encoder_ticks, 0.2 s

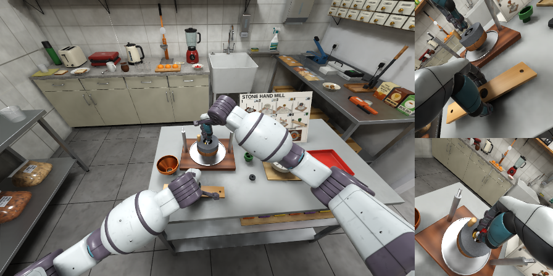R joints 60 27 -55 104 32 -82 41, 705 5 149, -1 0 -100, 96 29 0, 4, tips 22 41 152, 35 64 154, 10 67 154. L joints 27 32 -51 129 1 -95 55, 478 66 21, -1 8 -100, -100 0 1, 62, tips 21 -16 153, 33 -98 155, 9 -100 154. Torso joints 553. Base. Head 1 44. Camera 131 1 687, 72 1 -69, 1 -100 0
2726,2350,1426,3231,2413,1118,2511,4,22,41,152,35,64,154,10,67,154,2355,2413,1473,3517,2058,969,2669,62,21,-16,153,33,-98,155,9,-100,154,553,0,0,2048,2054,2548

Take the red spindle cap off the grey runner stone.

2729,2350,1428,3232,2416,1114,2510,0,24,64,144,31,53,149,8,56,148,2356,2412,1473,3515,2060,968,2668,63,21,-15,153,33,-98,155,9,-99,154,553,0,0,2048,2054,2548
